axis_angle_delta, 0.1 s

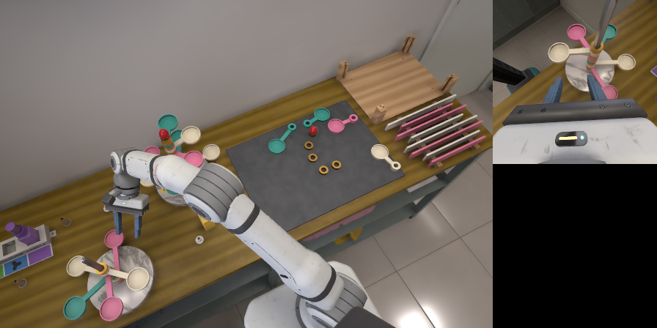R 488 426 224, -54 39 -75, 58 82 1, 48. Base. Camera 33 199 1193, 46 -17 -87, -42 -91 -5

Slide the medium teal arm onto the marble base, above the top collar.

position: 1.0 -5.6 0.9; rotation: -0.14 -0.19 0.97 10.8
